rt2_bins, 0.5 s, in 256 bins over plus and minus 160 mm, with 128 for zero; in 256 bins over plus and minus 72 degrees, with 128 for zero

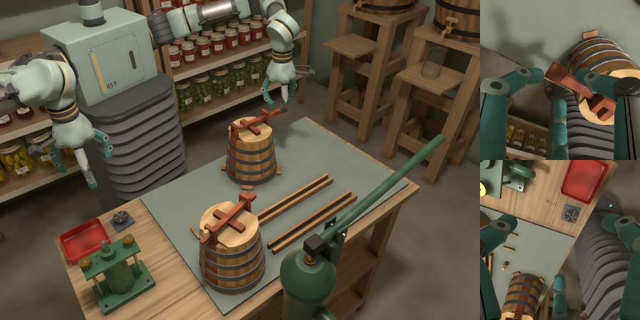R 380 -288 288, 0 0 -100, -94 34 0, 109, tips 0 -63 147, 54 31 147, -55 31 147. L 508 315 236, 1 -1 -100, 78 -63 1, 44, tips 0 30 147, 26 -15 147, -26 -15 146. Base. Camera 1116 -499 856, -54 54 -65, 73 68 -4

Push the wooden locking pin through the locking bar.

0 128 128 128 128 128 128 58 128 128 128 128 128 128 128 128 128 128 128 128 128 128 127 176 128 128 128 128 128 128 128 128 128 128 128 128
